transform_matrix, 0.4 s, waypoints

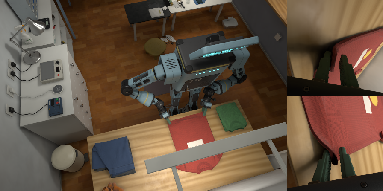R 252 -264 811, 67 31 -68, 72 -1 70, 18. L 249 50 808, 66 -30 -68, 72 0 70, 18. Base. Camera 705 -596 2414, -42 10 -90, 24 97 -1
right matrix: -0.212 0.716 0.665 0.252 0.949 -0.011 0.315 -0.264 0.233 0.698 -0.677 0.811; gripper: 0.018
left matrix: 0.213 0.717 0.664 0.249 0.953 -0.003 -0.302 0.050 -0.215 0.697 -0.684 0.808; gripper: 0.018
base: 0.000 0.000 0.000

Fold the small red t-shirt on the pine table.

right matrix: -0.212 0.716 0.665 0.252 0.949 -0.011 0.314 -0.264 0.232 0.698 -0.677 0.812
base: -0.046 0.000 0.000
